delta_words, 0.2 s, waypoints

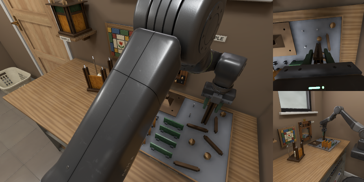R 319 479 424, 4 100 7, 86 0 -51, 38. Base. Camera 596, -2 66 75, 100 3 0

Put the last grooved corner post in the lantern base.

R away 1 close 38 B500500500
